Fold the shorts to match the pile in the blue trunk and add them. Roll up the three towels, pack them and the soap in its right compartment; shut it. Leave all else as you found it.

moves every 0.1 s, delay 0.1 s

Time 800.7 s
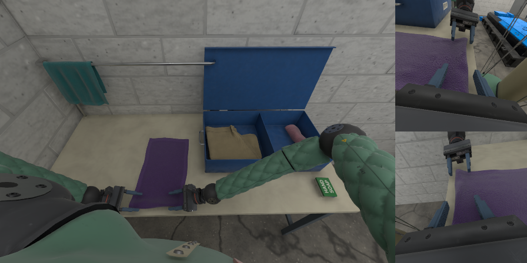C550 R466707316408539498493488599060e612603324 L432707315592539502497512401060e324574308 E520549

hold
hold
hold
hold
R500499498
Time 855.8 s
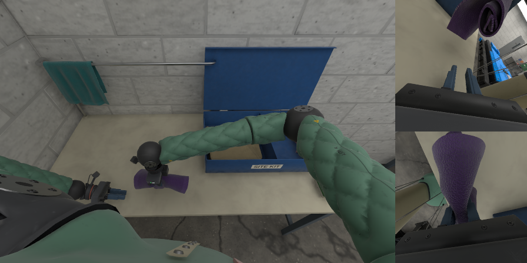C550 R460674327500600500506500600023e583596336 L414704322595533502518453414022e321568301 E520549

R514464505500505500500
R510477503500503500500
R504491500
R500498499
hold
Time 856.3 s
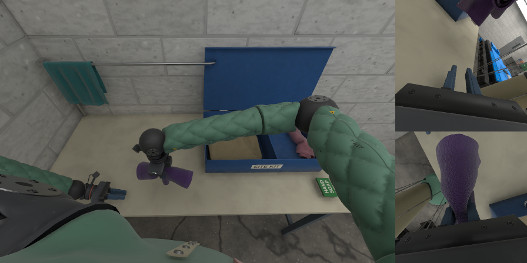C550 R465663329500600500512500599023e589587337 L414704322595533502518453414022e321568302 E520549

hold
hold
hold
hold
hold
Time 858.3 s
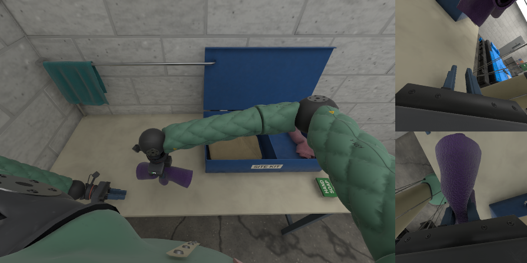C550 R464663329500600500512500599023e589587337 L414704322595533502518453414022e321568301 E520549

R519476507500506500500
R527474511500508500500
R530479511500509500500
R534485513500509500500
R537488514500510500500
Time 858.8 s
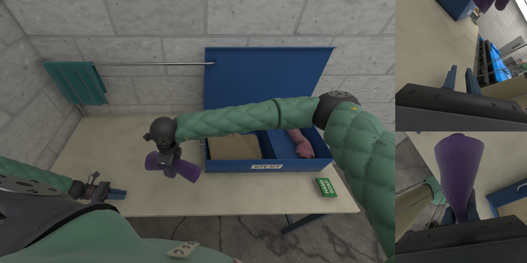C550 R476653334500600500524500597023e599582336 L414704322595533502518453414022e321568301 E520549

R539491516500510500500
R540493516500511500500
R541494516500511499500
R541494516500511499500
R540494516500511500500
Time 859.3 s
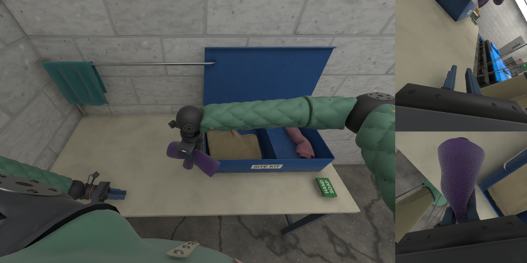C550 R495650343500600500541500591022e618579329 L413704322595533502518453414022e321568301 E520549

R541494517500511500500
R541494517500511500500
R541493517500511500500
R542493516501511500500
R541494516501511499500
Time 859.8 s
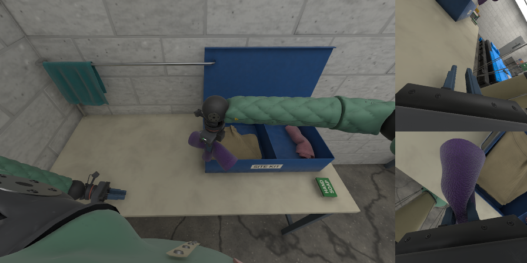C550 R516647352499600500559501581022e636576319 L413704322595533502518453414022e321568301 E520549

R540494516500511499500
R541494517500511500500e521493484
R541494517500511500500
R541495517500511500500
R541495517500511500500
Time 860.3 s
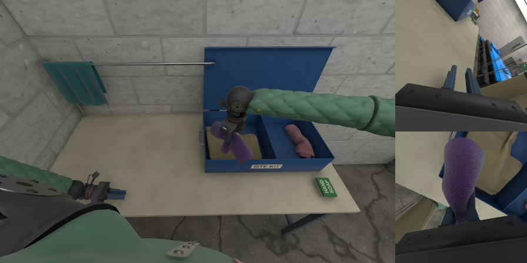C550 R537645362500600500573500568022e649572309 L413704322595533502518453414022e320568302 E520549

R540496518501511500500
R540497519501511499500
R539499520500510499500
R539500520500510500500
R540501521500511500500
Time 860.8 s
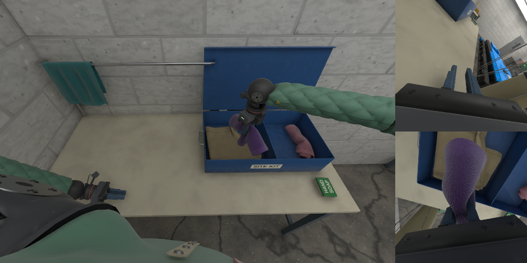C550 R557644372500600500585500553022e658571300 L413704322595533502518453414022e320568302 E520549

R539501521501511500500e506499493
R539501522501511500500e504499495
R540501522501511500500e503500496
R540501523500511500500e502502497
R539501522500511500500e501500499
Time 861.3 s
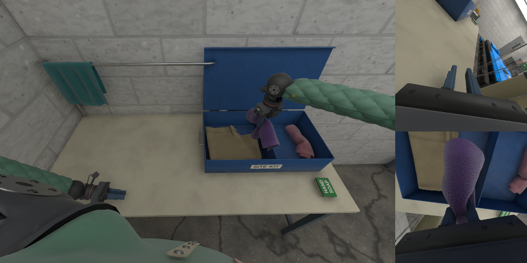C550 R577646384500600500593500536021e663570293 L413704322595533502518453414022e320568302 E520549

R539501522500511499500
R539502522501510499500
R537502521501510500500
R537504521501510500500
R535505520500510500500
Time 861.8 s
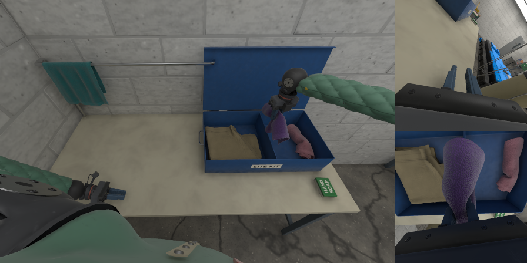C550 R597647396500600500598500518021e665570291 L412704322595533502518453414022e320568302 E520549

R532510518500509500500
R528515515500508499500
R524521513501506499500
R520525511501504500500
R516532507501503500500
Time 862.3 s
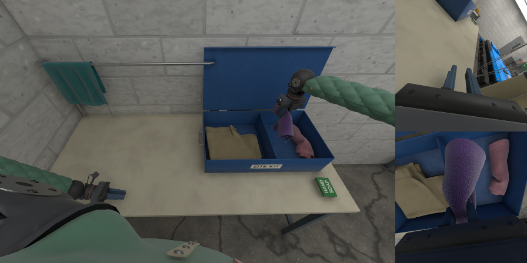C550 R612655405500600500600500505021e664573292 L412704322595533502518453414022e320568301 E520549

R512537505
R509540504
R506538503
R503523501
R502509499
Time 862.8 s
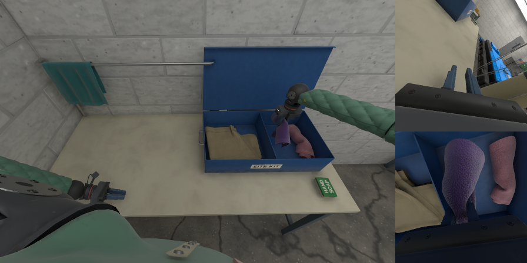C550 R616675408500600500600500503021e660583294 L412704322594533502518453414022e320568301 E520549

hold
R501497498500501500500
hold
hold
hold
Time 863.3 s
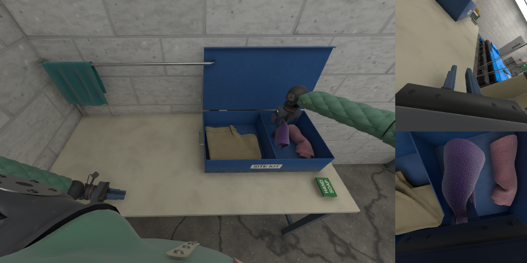C550 R617676409500600500600500502021e660584294 L412704322595533502518453414022e320568302 E520549

L501499499
hold
hold
hold
hold
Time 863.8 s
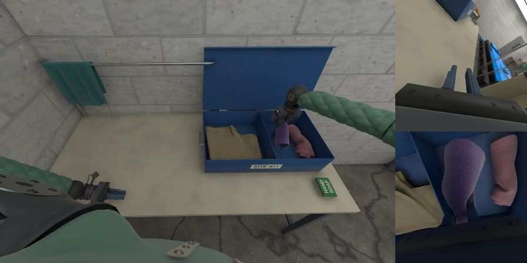C550 R617676408500600500600500502021e660584294 L412704322595533502518453414022e320568301 E520549

hold
hold
hold
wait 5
R501510499
R501520500e488511510
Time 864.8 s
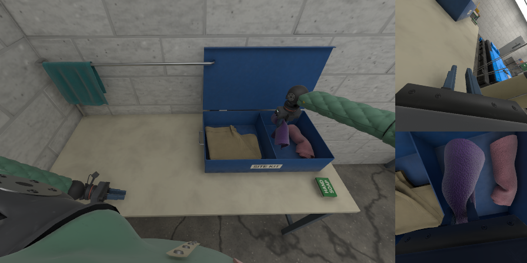C550 R617676409500600500600500502021e660584294 L412704322595533502518453414022e320568301 E520549

R501526500e487513509
R502523500
R506521499
R509516499
R511514499
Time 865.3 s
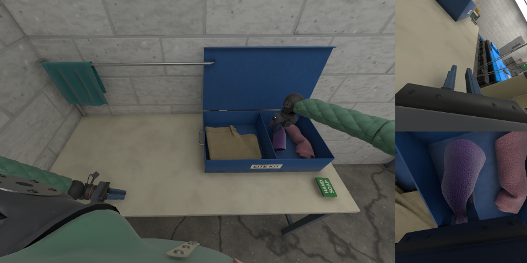C550 R618688409500600500600500502021e657589295 L412704321595533502518453414022e320568301 E520549

R511513498
R513512498
R513511499
R513510500
R512509499
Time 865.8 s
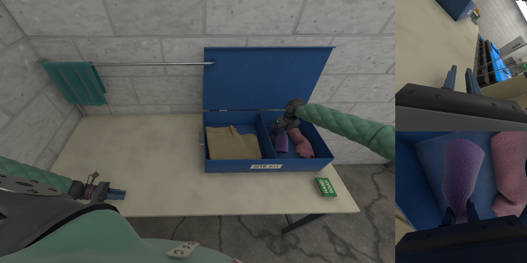C550 R624696409500600500600500502021e656593295 L412704322595533502518453414022e320568302 E520549

R512508499
R512507498
R512506499
R513506499
R512507499
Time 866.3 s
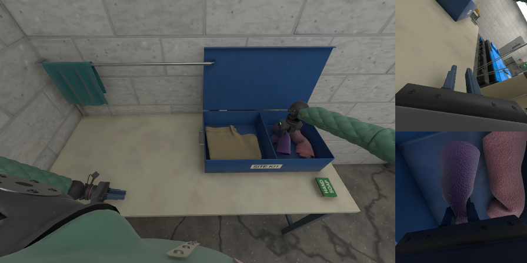C550 R631700409500600500600500502021e655595294 L412704322595533502518453414022e320568301 E520549

R511506499
R508503499
hold
hold
hold
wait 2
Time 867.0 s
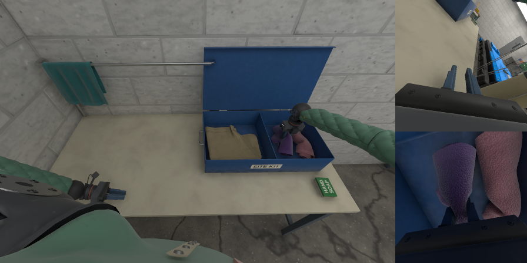C550 R634703410500600500600500502021e654597294 L412704322595533502518453414022e320568301 E520549

R502504499
R503510499
R504513498
R504512498
R505512498
R505511499
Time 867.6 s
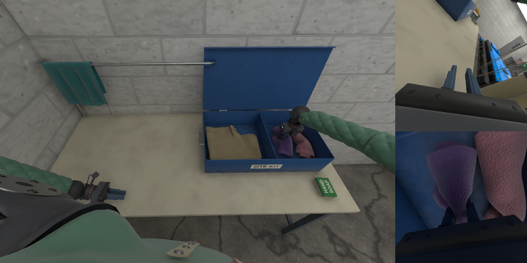C550 R635708409500600500600500502021e653599295 L412704322595533502518453414022e320568301 E520549

R503507499
hold
hold
R500500498500500500510
hold
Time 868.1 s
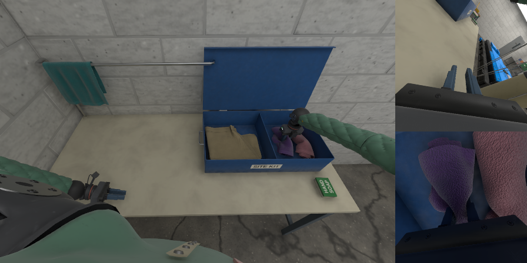C550 R637711410500600500600500502022e651601295 L412704322595533502518453414022e320568302 E520549

hold
hold
R500499499500500500512
hold
R500498498500500500512
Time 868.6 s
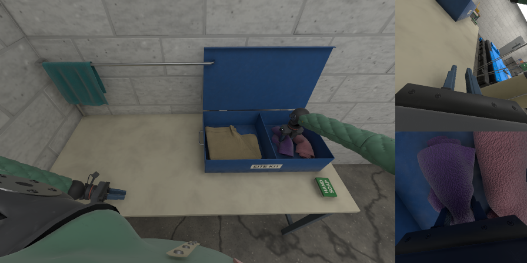C550 R637711410500600500600500502044e651601295 L412704322595533502518453414022e320568301 E520549

R500498498
R500497499
R499488499
R499477499
R499470499
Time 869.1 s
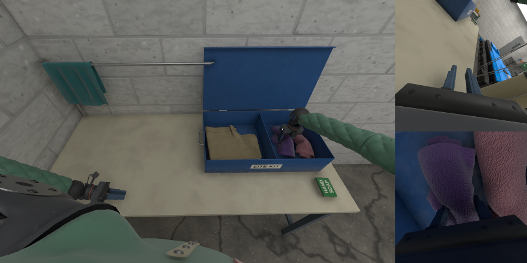C550 R636710409500600500600500502056e652601295 L412704321595533502518453414022e320568301 E520549

R499470498500500500503
R498471498
R498471499500500501505
R499470499
R499472499
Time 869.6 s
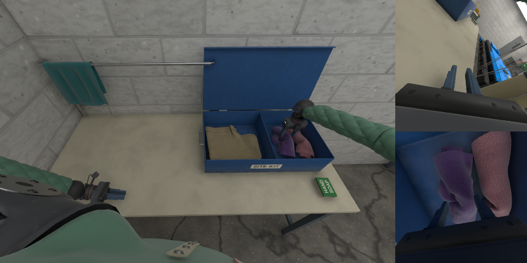C550 R635695410500600500600500502061e657593293 L412704322595533502518453414022e320568302 E520549

R499482499
hold
hold
hold
R497497498500507500506
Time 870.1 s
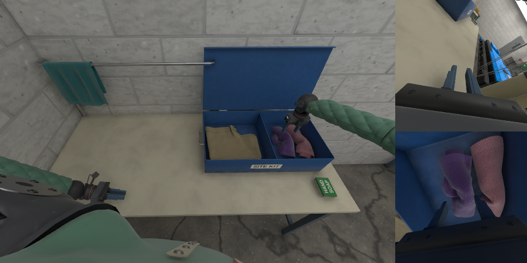C550 R635688410500600500600500502061e659590292 L412704322595533502518453414022e320568302 E520549

R492496497500514501512
R490495497500518501500e494500508
R490496497499518501506
R490495498499518501500
R490496498499519502507
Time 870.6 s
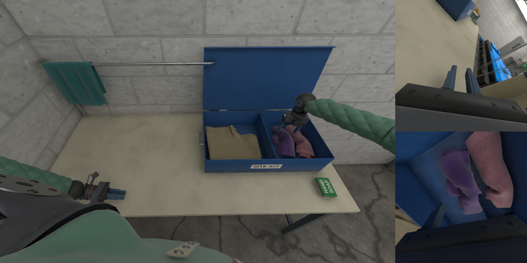C550 R631687409498600499597501477079e659589292 L412704322595533502518453414022e320568302 E520549

R491496498499519502500
R490496498499518501506
R490496497499517501500
R490496497500518501506
R491496497500518501500
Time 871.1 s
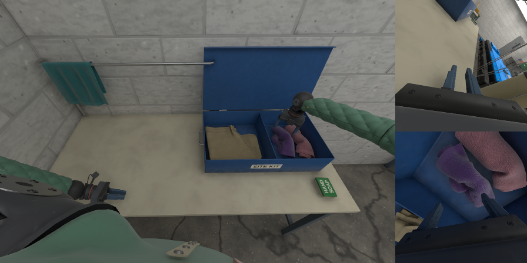C550 R625685409496600499584503446098e659590292 L412704322595533502518453414022e320568301 E520549

R491495498499518501506
R491495498499518502500
R490496498499518502507
R491497498499518501500
R490499498499518501500
